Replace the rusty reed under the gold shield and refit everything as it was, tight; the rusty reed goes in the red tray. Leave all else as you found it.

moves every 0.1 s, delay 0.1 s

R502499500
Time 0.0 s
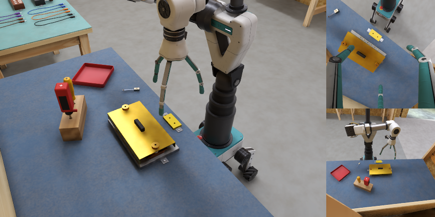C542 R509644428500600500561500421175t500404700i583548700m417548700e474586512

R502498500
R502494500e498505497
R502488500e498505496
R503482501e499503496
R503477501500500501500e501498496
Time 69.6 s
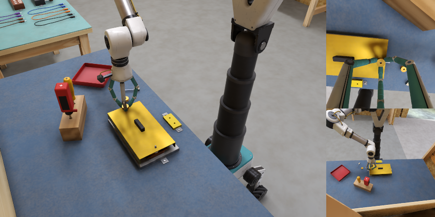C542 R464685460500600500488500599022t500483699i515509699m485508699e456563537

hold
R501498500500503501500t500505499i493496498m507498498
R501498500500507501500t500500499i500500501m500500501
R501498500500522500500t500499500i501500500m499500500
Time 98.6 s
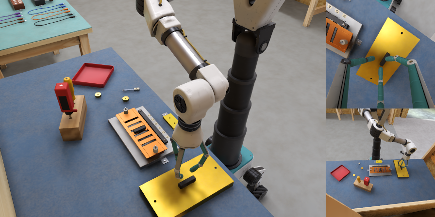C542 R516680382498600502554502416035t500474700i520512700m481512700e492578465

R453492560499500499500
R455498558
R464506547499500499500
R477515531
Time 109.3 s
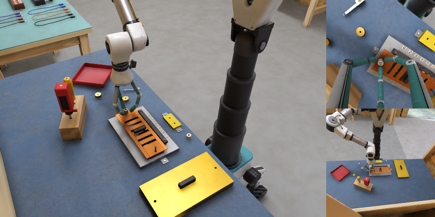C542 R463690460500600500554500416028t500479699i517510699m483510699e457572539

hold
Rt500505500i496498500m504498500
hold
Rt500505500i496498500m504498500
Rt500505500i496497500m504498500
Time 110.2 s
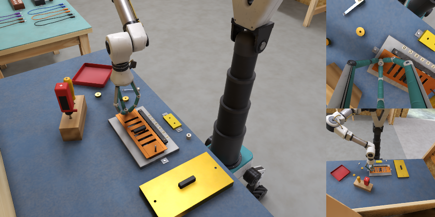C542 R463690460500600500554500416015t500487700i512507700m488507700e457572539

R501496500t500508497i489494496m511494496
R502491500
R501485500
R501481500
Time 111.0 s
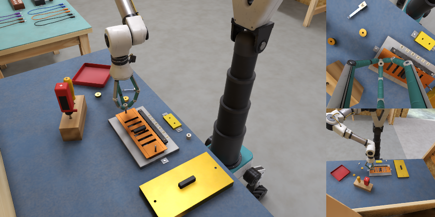C542 R463683460500600500554500416013t500488699i511507699m489507699e456568541

hold
hold
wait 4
R501492507
R501487516
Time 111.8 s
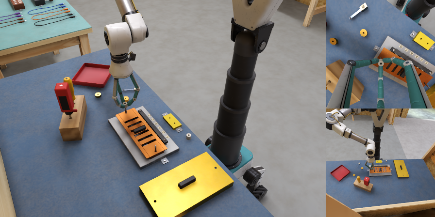C542 R463682460500600500554500416013t500488699i511507699m489507699e456567542

R499489537
R498497556e506494556
R497506571e511497569
R497510578t500506498i489495496e517500575
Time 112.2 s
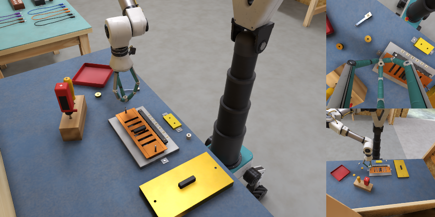C542 R463679469499600500554500416013t500488699i511507699m489507699e457566551

R497513581500500499500e522501575
R498513581e530507580
R497513581
R497514580
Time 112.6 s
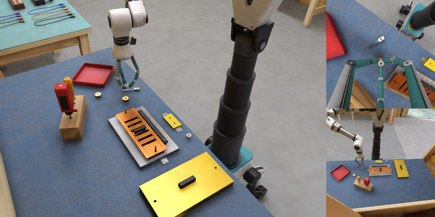C542 R462684498500600499554499416013t500488699i511507699m489507699e467567582

R497518574
R498524563
R499526542
R500526522
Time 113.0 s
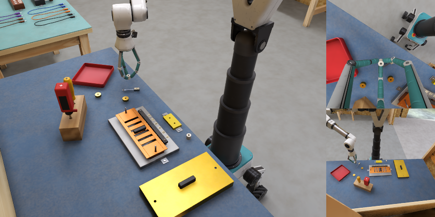C542 R461689519501600499554499416013t500488699i511507699m489507699e476567595

R501522508
R501517501
R501510499
hold
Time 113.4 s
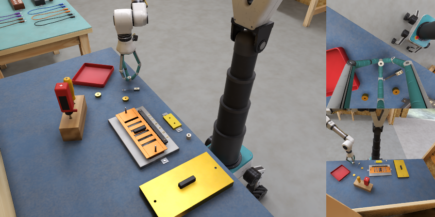C542 R461697524501600500554499416013t500488699i511507699m489507699e477569596

R502501500
hold
hold
Rt500503499i495497498m506497498
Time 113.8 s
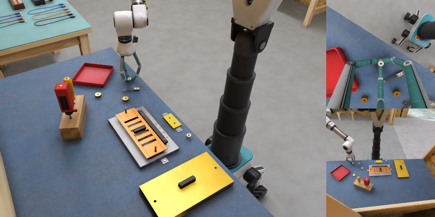C542 R461698525500600500554499416013t500488699i511507699m489507699e476570596

R501498500t500501500i500500501m501500500
R501497500t500499500i501501500m499501500
R501496500t500498500i501501500m498501500
R501494500t500498500i501501499m498501500
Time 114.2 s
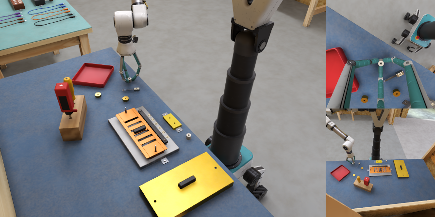C542 R461698525500600500554499416016t500487699i513508700m487508700e476570596

R502491500t500497500i502501500m498501500
R502483500t500493500i506503500m495503500
R503475497m495503500
R506469481t500496500i504502500
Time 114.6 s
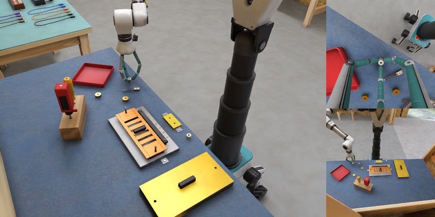C542 R461696525500600500554499416023t500482699i515509700m484509700e477569597

R510468461
R515474440
R518481426
R520486419500501500500
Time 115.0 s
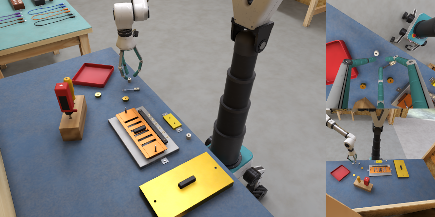C542 R463686512500600499554499416032t500478699i519511700m481511700e471569589

R521488416
R521489416
R522489416
R521489416e482506421
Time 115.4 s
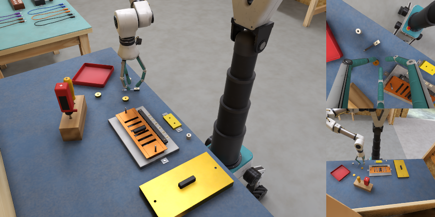C542 R468683489500600500553500415032t500478699i519511700m481511700e463571572

R521489417e487503421
R521489416500501500500
R521489417
R521493419
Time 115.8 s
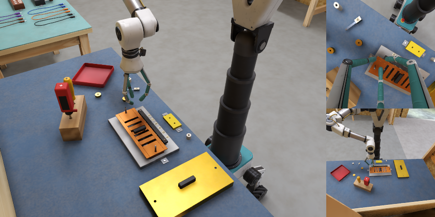C542 R473680462500600500553500415032t500478699i519511700m481511700e457573545

R520498424
R516509444
R510517466e509513466
R505516486e505509486
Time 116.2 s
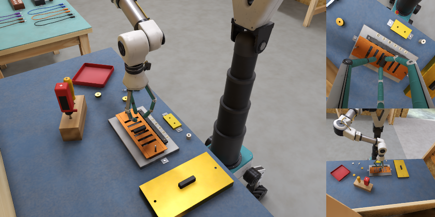C542 R479679437501600501553500415032t500478699i519511700m481511700e459576521

Re502504496
hold
hold
hold
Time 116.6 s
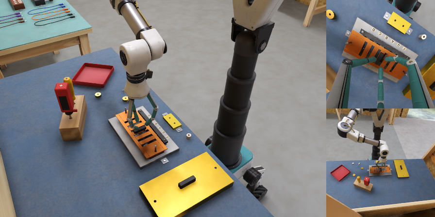C542 R480683434500600500553500415032t500478699i519511700m481511700e460578517

hold
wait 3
R501505499500500501500
R501510499
R501515499
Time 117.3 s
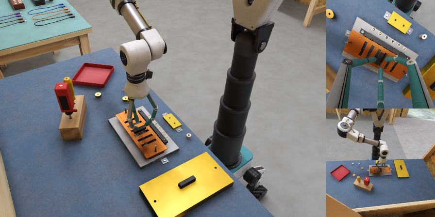C542 R480684434500600500553500415032t500478699i519511700m481511700e460578517

R501515499
R501515500
R501514500
hold
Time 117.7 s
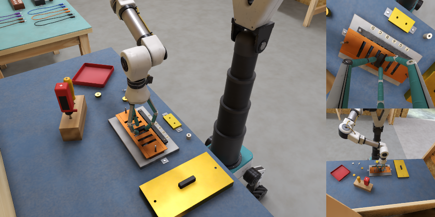C542 R480689433500600500553500415032t500478699i519511700m481511700e461581516

R502504500
R502501500
hold
hold
Rt500502500i498498500m503498500
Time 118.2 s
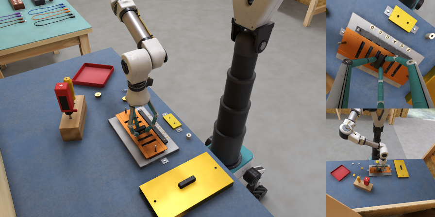C542 R480691433500600500553500415032t500478699i519511700m481511700e462583516

Rt500504500i496497500m505497500
Ri496497500
Rt500504500i495498500m505497500
Rt500504500i495498500m505497500
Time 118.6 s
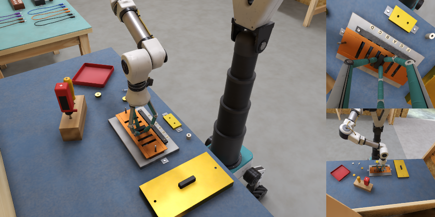C542 R480691433500600500553500415022t500482699i515508700m486509700e462583516

Rt500499500i496497500m505497500
Ri496497500m500499500
Ri495497500
Ri495497499
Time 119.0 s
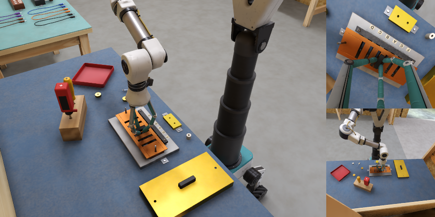C542 R480691433500600500553500415017t500481699i510507700m489507700e462583516

Ri495496499
Ri495496499
hold
Ri499498499m502499499
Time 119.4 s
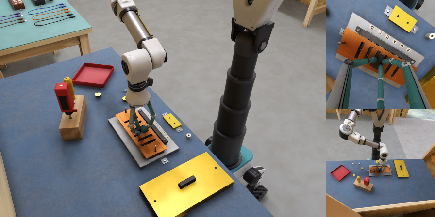C542 R480691433500600500553500415015t500480699i506505700m488507700e462583516

Rt500506498i493494496m509495497
Rt500511496i487490493m515492494
Rt500514496i484488492m516491494
R501497500m512491494
R501492500t500513496m511491495
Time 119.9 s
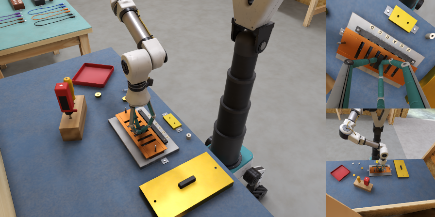C542 R480691433500600500553500415008t500482699i503504698m494505698e462583516

R501486500
R501481500
R501477500
R501476500
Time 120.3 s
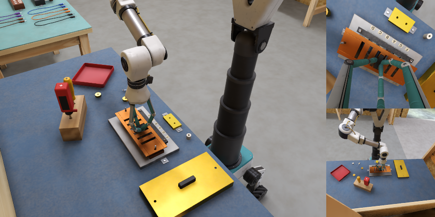C542 R480687433500600500553500415008t500483699i503505698m494505698e461581517

R501478500i487488493m511490494
R502484500
hold
hold
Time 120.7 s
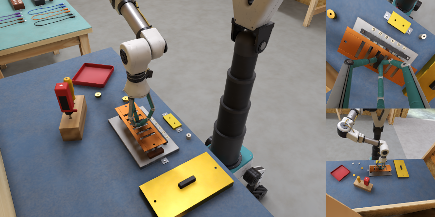C542 R480682433500600500553500415007t500482699i502504698m494504698e460578518

Ri489488494m511491495
hold
hold
hold
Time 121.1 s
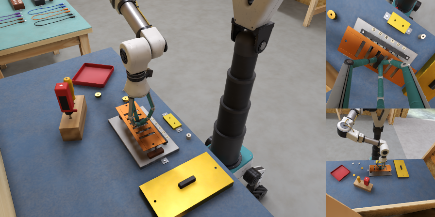C542 R480682433500600500553500415007t500482699i503504698m494504698e460578518

hold
hold
R501488500
R499480497
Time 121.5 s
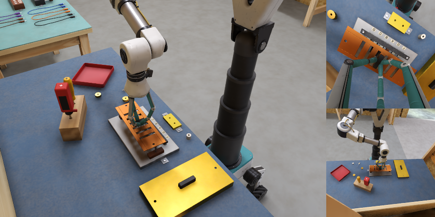C542 R480682433500600500553500415007t500482699i503504698m494504698e460578518

R488479483500499501500i490487494m510490495
R476487468e505492475
R464500453501498501500e512500460
R458512445501498501500e518507452
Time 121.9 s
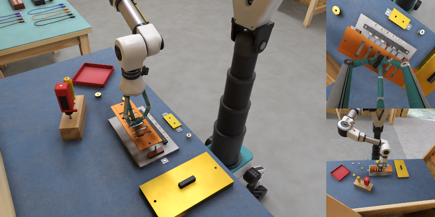C542 R475677428499600500553500415007t500482699i503503698m493503698e460576515

R457522443e524515448
R458528445500498502500e530520445
R463532453
R471536463500498502500
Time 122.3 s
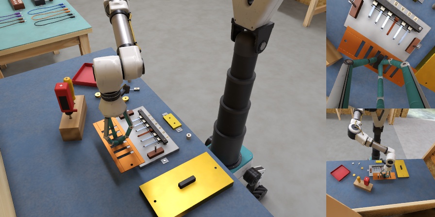C542 R459686408499600501555502417007t500481699i503503698m493503698e469581494

R482533477
R492528489
R498521497499499502500
R500515500i491487494m509490495
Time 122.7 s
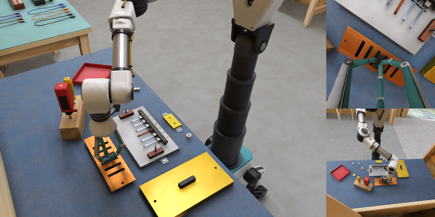C542 R454695403499600502556502417007t500481699i503503698m493503698e476587485

R501509501
hold
hold
hold
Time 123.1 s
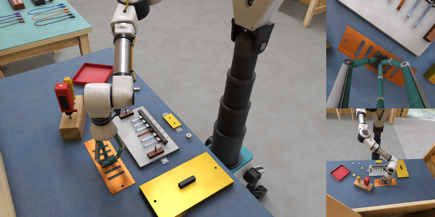C542 R453699403497600501557502418008t500481699i503503698m493503698e478590485

Rt500511496i494490496m507493496
Rt500504499i498497499m502498499
R502497500t500499500i501500500m499500500
R502496500t500499500i501501500m499501500
R502494500t500499500i502501500m498501500
R501491501500501500500t500499500i502501500m498501500
R501483501500504500500t500495500i507503500m494504500
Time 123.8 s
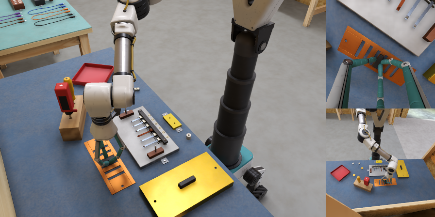C542 R453698402497600501557502418012t500479699i504505699m492504698e478590485

R500474501500509500500t500489500i517508501m487508501
R496459505500520500500t500485500i521511501m483510501e485476511
R490447511499531500500t500483500i520511500m482511501e478469519
R482436519499541500500t500483500i517509500m484510500e474465526
